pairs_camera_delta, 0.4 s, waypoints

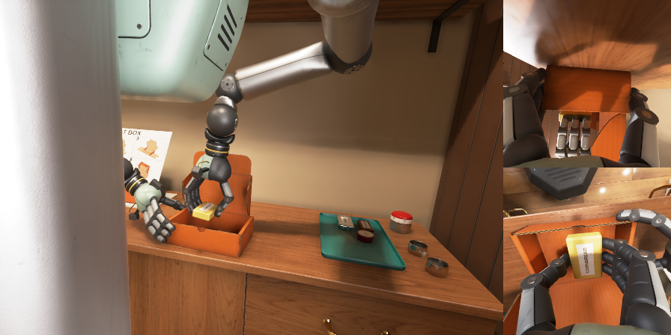R -119 107 687, -20 95 24, -94 -26 21, 44, tips 0 -32 145, 23 29 147, 0 29 147, -23 29 147. L -208 156 739, 77 64 -7, 24 -19 95, 122, tips 0 73 145, 23 -67 146, 0 -66 146, -23 -66 146. Base. Camera 354, 6 -98 -21

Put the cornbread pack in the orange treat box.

R: position x=-20 y=+41 z=+32 rotation rx=+0.4 ry=+0.0 rz=+2.5 grip=-14 thumb thumb_x=+0 thumb_y=+9 thumb_z=-2 index index_x=+0 index_y=-5 index_z=-1 middle middle_x=+0 middle_y=-5 middle_z=-1 ring ring_x=+0 ring_y=-5 ring_z=-1 | L: position x=+0 y=+1 z=+0 rotation rx=+0.0 ry=+0.0 rz=+0.1 grip=-15 thumb thumb_x=+0 thumb_y=-24 thumb_z=+6 index index_x=+0 index_y=+19 index_z=+3 middle middle_x=+0 middle_y=+17 middle_z=+3 ring ring_x=+0 ring_y=+15 ring_z=+3 | base forward=+0 left=+0 turn_left=+0.0
